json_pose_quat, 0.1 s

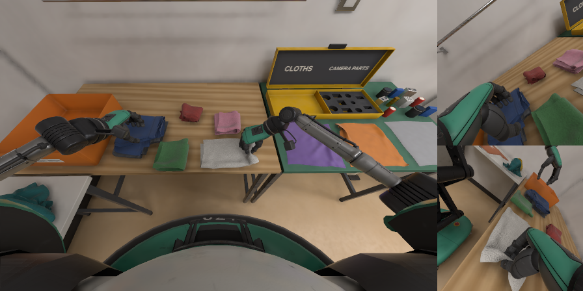R 411 -126 40, -1 -1 -100, 1 100 -1, 4, tips 18 32 125, 21 51 126, 4 51 126, -13 47 121, -27 49 109. L 416 285 161, 20 -10 -97, -98 2 -21, 46, tips 15 -16 124, 21 -77 125, 4 -78 125, -12 -78 121, -27 -80 109. Base. Head 0 54. Camera 93 0 572, 54 0 -84, 0 -100 0
{"right": {"position": [0.411, -0.126, 0.040], "rotation": [0.006, -0.004, -1.000, 0.004], "gripper": 0.004, "thumb": [0.018, 0.032, 0.125], "index": [0.021, 0.051, 0.126], "middle": [0.004, 0.051, 0.126], "ring": [-0.013, 0.047, 0.121], "little": [-0.027, 0.049, 0.109]}, "left": {"position": [0.416, 0.285, 0.161], "rotation": [0.037, -0.693, 0.712, -0.109], "gripper": 0.046, "thumb": [0.015, -0.016, 0.124], "index": [0.021, -0.077, 0.125], "middle": [0.004, -0.078, 0.125], "ring": [-0.012, -0.078, 0.121], "little": [-0.027, -0.080, 0.109]}, "base": [0.000, 0.000, 0.000], "head": [-0.001, 0.948]}

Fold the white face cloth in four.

{"right": {"position": [0.411, -0.115, 0.057], "rotation": [0.005, -0.002, -1.000, 0.029], "gripper": 0.000, "thumb": [0.018, 0.061, 0.113], "index": [0.019, 0.034, 0.118], "middle": [0.005, 0.044, 0.121], "ring": [-0.012, 0.048, 0.122], "little": [-0.027, 0.048, 0.109]}, "left": {"position": [0.415, 0.285, 0.161], "index": [0.021, -0.078, 0.125], "ring": [-0.012, -0.077, 0.121]}}
